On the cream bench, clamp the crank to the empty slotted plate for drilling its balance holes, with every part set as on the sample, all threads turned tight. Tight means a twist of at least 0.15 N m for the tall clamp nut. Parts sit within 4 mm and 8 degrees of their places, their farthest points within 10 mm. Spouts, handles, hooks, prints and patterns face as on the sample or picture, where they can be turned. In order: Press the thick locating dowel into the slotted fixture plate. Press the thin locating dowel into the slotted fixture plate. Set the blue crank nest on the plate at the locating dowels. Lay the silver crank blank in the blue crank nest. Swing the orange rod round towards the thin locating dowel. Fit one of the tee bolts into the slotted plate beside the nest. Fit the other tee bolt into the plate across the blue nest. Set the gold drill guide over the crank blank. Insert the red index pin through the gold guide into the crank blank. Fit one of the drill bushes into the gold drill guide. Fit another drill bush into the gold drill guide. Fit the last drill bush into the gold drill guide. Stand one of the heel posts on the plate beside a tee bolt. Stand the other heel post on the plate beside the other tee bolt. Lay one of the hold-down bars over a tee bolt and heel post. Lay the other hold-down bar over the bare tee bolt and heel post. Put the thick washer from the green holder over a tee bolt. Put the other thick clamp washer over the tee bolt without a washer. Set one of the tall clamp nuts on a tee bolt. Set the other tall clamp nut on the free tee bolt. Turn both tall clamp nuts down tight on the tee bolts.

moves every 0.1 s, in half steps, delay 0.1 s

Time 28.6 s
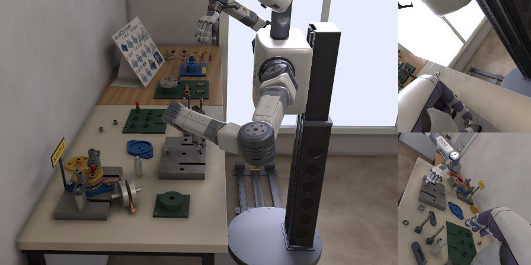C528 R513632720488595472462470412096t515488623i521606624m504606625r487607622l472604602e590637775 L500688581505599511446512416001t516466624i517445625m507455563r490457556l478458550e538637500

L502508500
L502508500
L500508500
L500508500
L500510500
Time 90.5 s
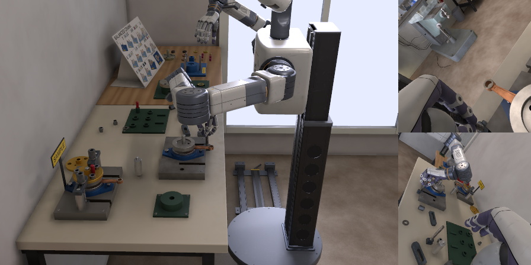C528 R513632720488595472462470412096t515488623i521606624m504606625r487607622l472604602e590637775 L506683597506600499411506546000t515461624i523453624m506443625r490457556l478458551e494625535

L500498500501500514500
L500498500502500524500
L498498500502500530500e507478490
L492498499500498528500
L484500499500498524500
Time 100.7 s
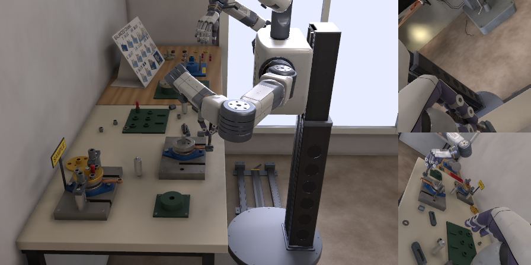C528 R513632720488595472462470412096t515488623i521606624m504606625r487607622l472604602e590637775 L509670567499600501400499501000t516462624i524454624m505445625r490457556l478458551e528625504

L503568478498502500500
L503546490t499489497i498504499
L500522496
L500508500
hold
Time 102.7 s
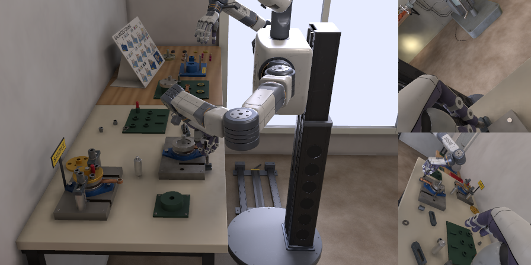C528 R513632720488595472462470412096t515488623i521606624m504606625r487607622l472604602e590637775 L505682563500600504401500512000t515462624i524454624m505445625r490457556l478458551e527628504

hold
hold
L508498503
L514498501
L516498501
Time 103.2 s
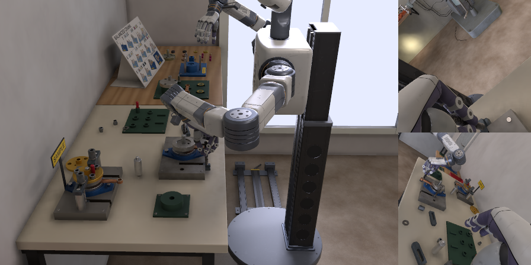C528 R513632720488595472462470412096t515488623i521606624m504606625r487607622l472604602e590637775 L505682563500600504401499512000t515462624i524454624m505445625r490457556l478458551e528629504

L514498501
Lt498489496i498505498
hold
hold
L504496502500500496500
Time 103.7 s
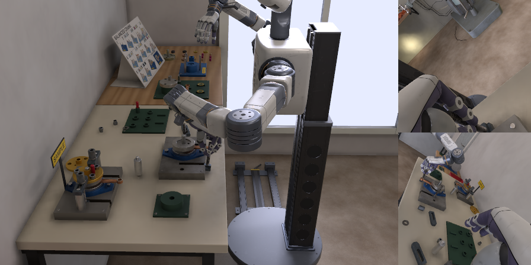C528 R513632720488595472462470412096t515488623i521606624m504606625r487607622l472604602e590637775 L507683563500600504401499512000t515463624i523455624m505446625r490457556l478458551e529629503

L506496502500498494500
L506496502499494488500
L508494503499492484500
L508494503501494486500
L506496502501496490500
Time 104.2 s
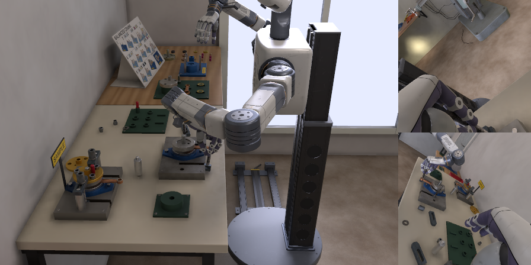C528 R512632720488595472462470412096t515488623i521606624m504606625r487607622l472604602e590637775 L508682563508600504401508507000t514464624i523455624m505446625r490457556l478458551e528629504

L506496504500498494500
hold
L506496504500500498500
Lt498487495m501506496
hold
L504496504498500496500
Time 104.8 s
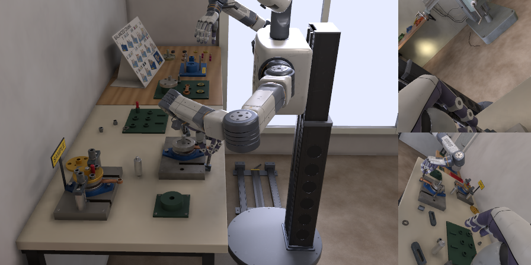C528 R512632720488595472462470412096t515488623i521606624m504606625r487607622l472604602e590637775 L508682563511599505401511506000t514465624i523455624m506446625r490457556l478458551e528629504

L502494504499498490500e488492505
L500494504499496484500
L498494504499496482500
L498494504499498484500
L498494504497498484500
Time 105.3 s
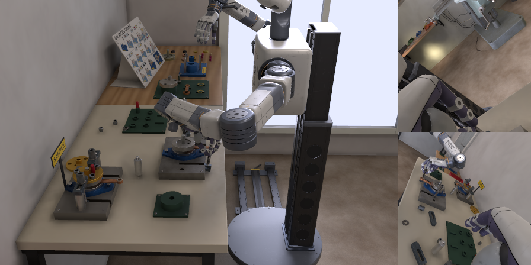C528 R512632720488595472462470412096t515488623i521606624m504606625r487607622l472604602e590637775 L508682563521598505402521503000t514465624i523456624m507445625r490457556l478458551e524629506

L498494504499498486500
L496494504
L494494504
L492496503t500486496i499502499
L492496503
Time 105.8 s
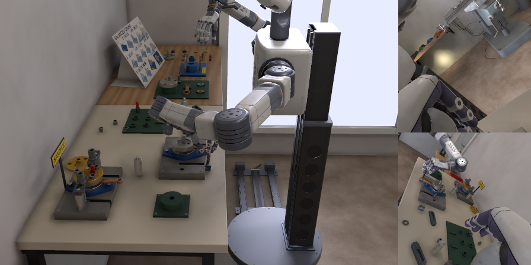C528 R513632720488595472462470412096t515488623i521606624m504606625r487607622l472604602e590637775 L506682563528596504404528502000t513464624i523456623m507445625r490457556l478458551e522630507

L492496501
L492496501
hold
hold
hold
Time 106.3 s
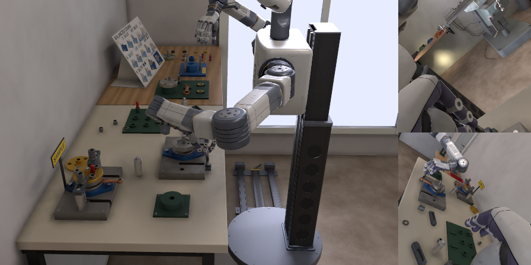C528 R513632720488595472462470412096t515488623i521606624m504606625r487607622l472604602e590637775 L505682564528596504404528502000t512462624i522457623m507444626r490457556l478458551e521630508

L506498500t503488496i500499500m499510495
L512498501
L516498501
L516498501t505488496m499512494
hold
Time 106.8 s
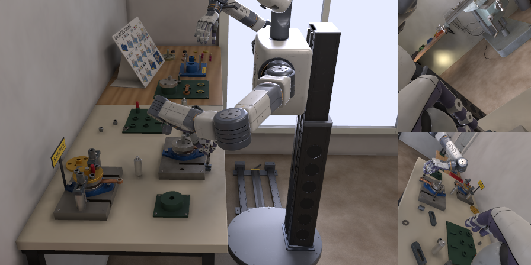C528 R513632720488595472462470412096t515488623i521606624m504606625r487607622l472604602e590637775 L507682563528596504404528502000t511462624i522458622m507443626r490457556l478458551e522630507

Li501498501m499510495
Lt505489496
L500500500i501498501
Lm499511494
Lt502496499m500506498
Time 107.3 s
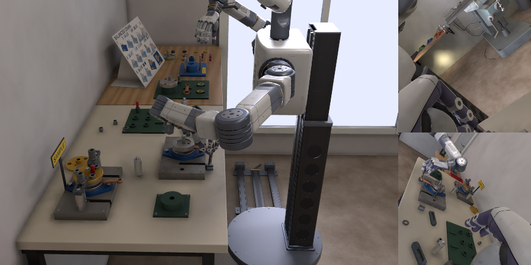C528 R513632720488595472462470412096t515488623i521606624m504606625r487607622l472604602e590637775 L508681564528596504404528502000t513460623i523456624m507443626r490457556l478458551e523630507

L500498500t499501500m501500500
Lt499504501i500499501m500498500
Lt500505500i501497501m500496499
L500492500t501511501i501486502m499492499r500501502l500501501
L500478500t502523501i502462501m499479498r500503503l501503503
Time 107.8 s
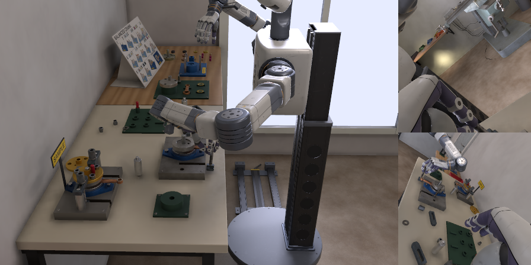C528 R513632720488595472462470412096t515488623i521606624m504606625r487607622l472604602e590637775 L508681564528596504404528502002t512463623i523455624m507438627r490457556l478458551e523630507

L500464500t502525501i498454496m499474497r500501505l501502505
L502452500t502517500i496462494m499477495r500501503e500474498
Re502496500 L500448496498496500500i494477495m500488496r500500502l500500502e506460496
L499448488500490500500t501502500r500500503l500500502e519454489
Re500502500 L498454468500476498500i496497500m502502500r500499504e539462481
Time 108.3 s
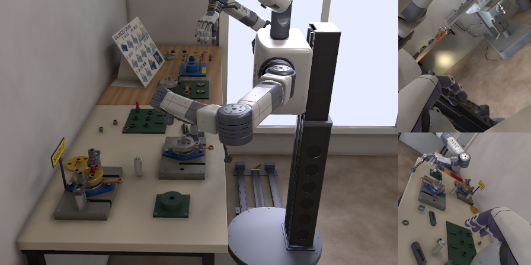C528 R513632720488595472462470412096t515488623i521606624m504606625r487607622l472604602e591637775 L508671563527596504404528500068t514489624i523407620m503404622r490459561l478461556e525623506

L498456446500460498500i497500502m504505501e568466468
L499462430500450500500i497503503m505508502r500500502l500500502e587480464
L499466426500448500500i497504503m505509502e584488470
L498474436500454500500i498505502m505508501r500501501e574492477
L499482454500466500500i498507502m504505501l501500501e549494487
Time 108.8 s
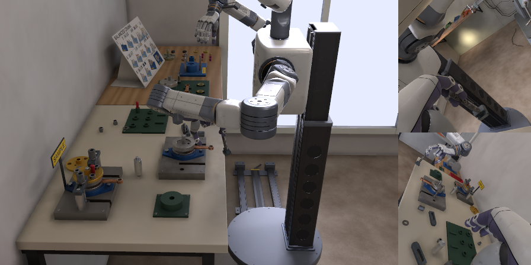C528 R513632720488595472462470412096t515488623i521606624m504606625r487607622l472604602e590637775 L507660547523596516412528461062t515489624i523410624m504414624r490459565l478461559e544618498

L498488476498480500500i498506502m504503501r500501501e526496494
L499494490i498506501
Li497505501m504500500
Li497505500
L500500500m505498500
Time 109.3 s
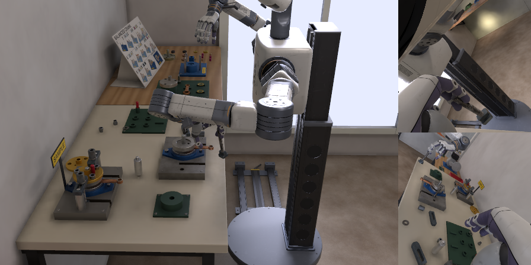C528 R513632720488595472462470412096t515488623i521606624m504606625r487607622l472604602e590637775 L507659544522596517416527453057t515489624i525415626m505419625r490460566l479461559e547617497

Li496505500
Lm505497500
Lm504497500
Lm505496500
L500500502500496500500i495505500
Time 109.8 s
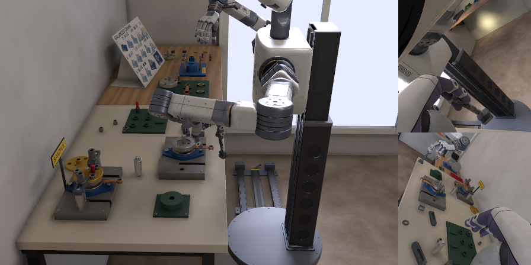C528 R513632720488595472462470412096t515488623i521606624m504606625r487607622l472604602e590637775 L507659544522596517416527454057t515489624i525416626m506418625r490460566l479461559e547617497

L500502504500490500500i495505499m505495499
L501506508498482502500i494505499
L503510512494476502500
L503514514492468503500m505496500
L503514516492462505500
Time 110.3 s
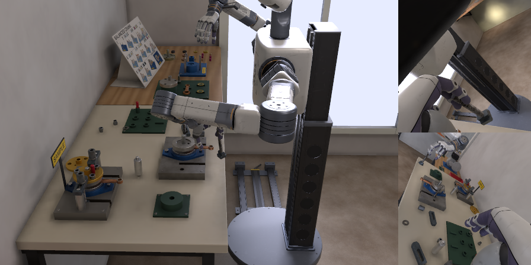C528 R513632720488595472462470412096t515488623i521606624m504606625r487607622l472604602e590637775 L507661546517597516425524439058t515489624i525419625m506414625r490460566l479461559e552621496

L503514516494462506500i494503500
L503514518494462504500i494502500m505500500
L503514518492462503500m505501500
L503514518492462505500i494501499
L503516518492460505500m505502499
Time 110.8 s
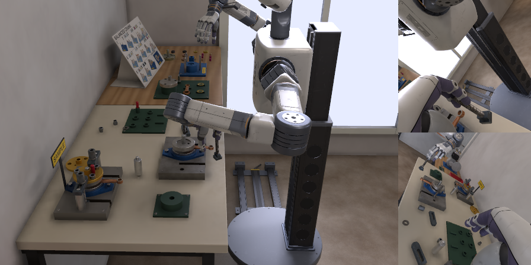C528 R513632720488595472462470412096t515488623i521606624m504606625r487607622l472604602e590637775 L507665550509599514447516417058t515489624i524419625m506413626r490460566l479461559e562630495

L503516518492460505500m505503499
L501518516494464504500i494499500m505504499
L501518514494470504500
L499524510496478504500i493499500
L499528508498486502500i493498500m506505500
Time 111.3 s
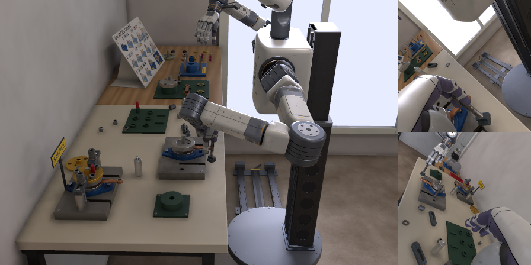C528 R513632720488595472462470412096t515488623i521606624m504606625r487607622l472604602e590637775 L507670554501600508476508403058t515489624i524419625m506413625r490460566l479461559e570637495

L498532504500492500500
L498530502500498500500m506506499
L498522500i493498500
L500514500i493497500m506507499
L500506500
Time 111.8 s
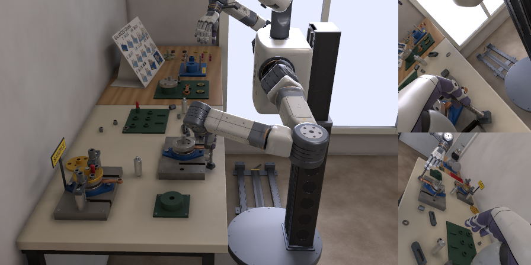C528 R513632720488595472462470412096t515488623i521606624m504606625r487607622l472604602e590637775 L507677555500600508479508403058t515489624i524419626m506413626r490460566l479461559e572637495

Li493497499m506508498
Li493496499
Lm506508498
Li492496499
Li492496499m506508498
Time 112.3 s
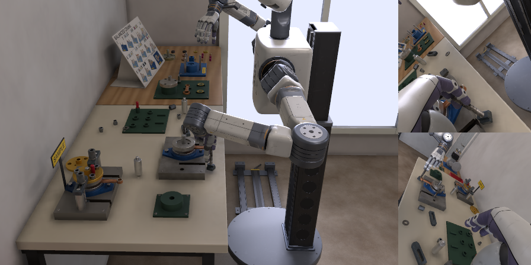C528 R513632720488595472462470412096t515488623i521606624m504606625r487607622l472604602e590637775 L507677555500600508479508403057t515489624i524418625m506415625r490460566l479461559e572637495

hold
L500498500i492495500
hold
Lm507508499
hold
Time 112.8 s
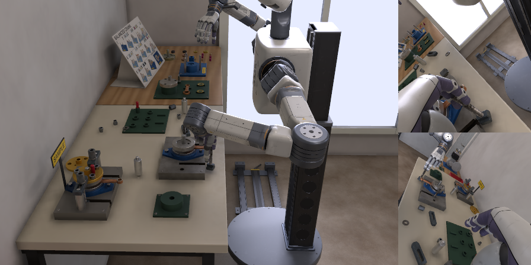C528 R513632720488595472462470412096t515488623i521606624m504606625r487607622l472604602e590637775 L507677555500600508479508403058t515489624i524415625m506417625r490460566l479461559e571637495

hold
hold
Li491500499m507503499
hold
Li491501500m507501500
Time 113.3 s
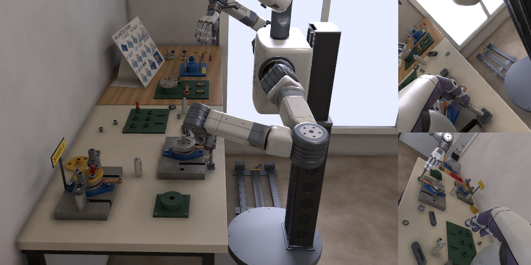C528 R513632720488595472462470412096t515488623i521606624m504606625r487607622l472604602e590637775 L507677555500600508479508403057t515489624i524415625m506419625r490460566l479461559e571637495

L498498500500504500500i491502500m508501500
L494500500500510500500m508500500
L490500501498518500500i491503499
L490500501498520500500i491504499m508500500e464466496
L490500501500516500500
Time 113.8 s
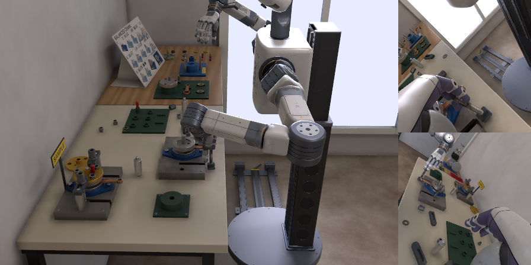C528 R513632720488595472462470412096t515488623i521606624m504606625r487607622l472604602e590637775 L506677555501600507470507405058t515489624i524414626m506418625r490460566l479461559e566633495

L494500502500512500500i491505499m508499499
hold
Li491505499m509498499
Li491505499m509497500
Li491506499m509497500
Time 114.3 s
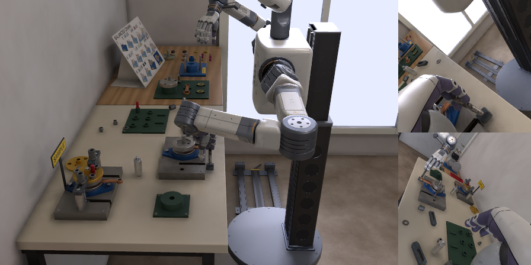C528 R513632720488595472462470412096t515488623i521606624m504606625r487607622l472604602e590637775 L505677555501600506464506407057t515489624i524415625m506418625r490460566l479461559e564630495

L500500500m509497500
Li491507499m509496500
L500498500498496502500
L500498498496490502500i491508499m510496500
L498498498498490502500m510495500
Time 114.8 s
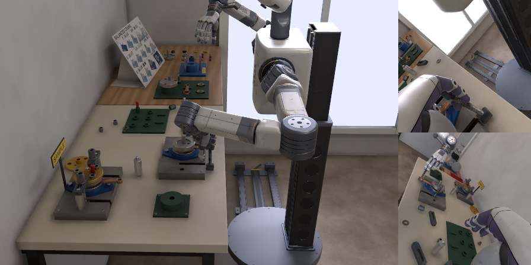C528 R513632720488595472462470412096t515488623i521606624m504606625r487607622l472604602e590637775 L504677554500600505467504406058t515489624i524415625m506418625r490460566l479461559e565631495

L494498500
L490498501i491509499
L488500501m510495500
L488500501i491510499
L490498501m510495500
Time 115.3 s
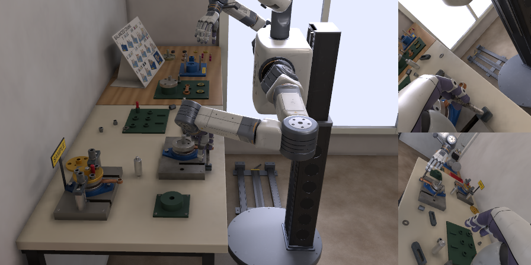C528 R513632720488595472462470412096t515488623i521606624m504606625r487607622l472604602e590637775 L502677554500600505469504405058t515489624i524415625m506417625r490460566l479461559e563630495

L492498499i491511499
Lm511494500
hold
Li491512499
hold
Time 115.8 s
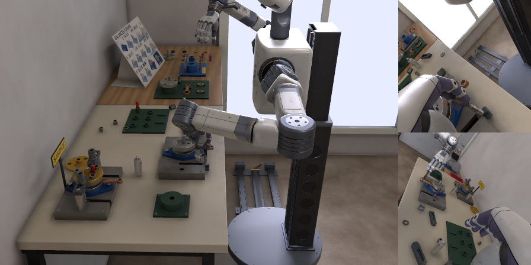C528 R513632720488595472462470412096t515488623i521606624m504606625r487607622l472604602e590637775 L501677554500600505469504405058t515489624i524415625m506417625r490460566l479461559e562629495

L500500502500498502500i491513499
L496500502500496502500
L494498502500494502500i491513499m511493499
L490498499500492504500i491513499
L490498499500492504500i491514498
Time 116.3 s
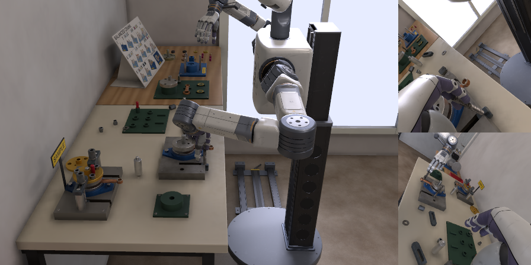C528 R513632720488595472462470412096t515488623i521606624m504606625r487607622l472604602e590637775 L500677555498600504472504404058t515489624i524416626m506417626r490460566l479461559e563630495

L490500501
L488500501
L488500501i491514498m512493499
L488498499500500502500i491515498
L488498499
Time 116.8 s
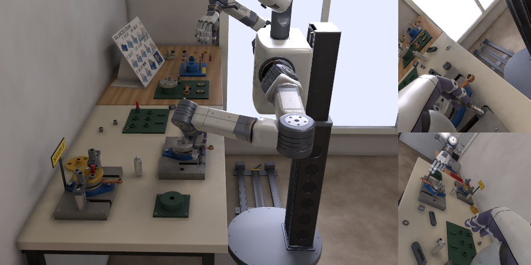C528 R513632720488595472462470412096t515488623i521606624m504606625r487607622l472604602e590637775 L497677555497600504474503403058t515489624i524416626m506417625r490460566l479461559e561629495

L486498501
L486500501
L488500501i491516498
L490498499m512492499
L488498499
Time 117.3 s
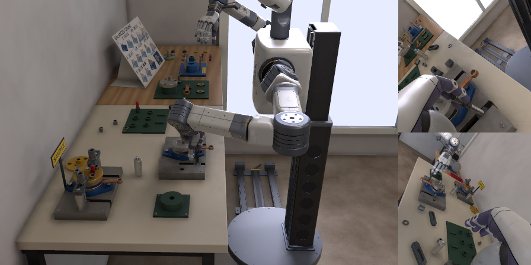C528 R513632720488595472462470412096t515488623i521606624m504606625r487607622l472604602e590637775 L494677555496600504474503403058t515489624i524416626m506417625r490460566l479461559e558627495

L488500501
L488500501i490517497
L488500499
L488498499m513492499
L490498501
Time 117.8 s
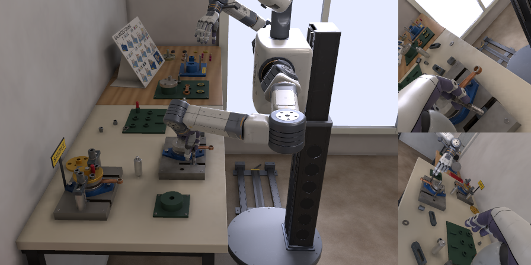C528 R513632720488595472462470412096t515488623i521606624m504606625r487607622l472604602e590637775 L491677555496600504474503403058t515489624i524416626m506417625r490460566l479461559e555625495

L490498501i490517497
L488500499i490518497
L488500499
L488498501m513491499
L488498501
